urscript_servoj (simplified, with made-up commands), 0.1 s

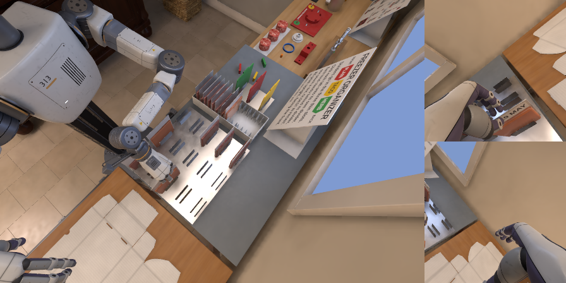R joints 109 78 -63 109 -91 99 -150, 450 -401 465, 0 0 -100, 100 0 0, 96, tips 15 -12 123, 21 106 124, 4 106 125, -13 107 122, -28 104 102. L joints 73 1 -81 94 38 -88 72, 508 -151 167, 0 0 -100, -96 29 0, 7, tips 15 -35 124, 24 -57 126, 6 -58 125, -10 -40 66, -22 -39 60. Torso joints 710. Base. Camera 730 -208 906, -12 33 -94, 93 37 1
right: servoj([1.8951, 1.3649, -1.1031, 1.8962, -1.5835, 1.7360, -2.6266])
right: rq_move(0)
right: set_thumb([0.015, -0.012, 0.123])
right: set_index([0.021, 0.106, 0.124])
right: set_middle([0.004, 0.106, 0.125])
right: set_ring([-0.013, 0.107, 0.122])
right: set_little([-0.028, 0.104, 0.102])
left: servoj([1.2786, 0.0189, -1.4166, 1.6469, 0.6716, -1.5317, 1.2479])
left: rq_move(235)
left: set_thumb([0.015, -0.035, 0.124])
left: set_index([0.024, -0.057, 0.126])
left: set_middle([0.006, -0.058, 0.125])
left: set_ring([-0.010, -0.040, 0.066])
left: set_little([-0.022, -0.039, 0.060])
set_torso([0.710])
set_base([0.000, 0.000, 0.0000])

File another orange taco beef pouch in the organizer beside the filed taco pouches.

right: servoj([1.8953, 1.3657, -1.1029, 1.8968, -1.5831, 1.7359, -2.6267])
left: servoj([1.2577, 0.0211, -1.4331, 1.6417, 0.6484, -1.5136, 1.2543])
left: rq_move(255)
left: set_thumb([0.015, -0.039, 0.124])
left: set_index([0.024, -0.051, 0.126])
left: set_middle([0.006, -0.053, 0.125])
left: set_little([-0.021, -0.039, 0.059])
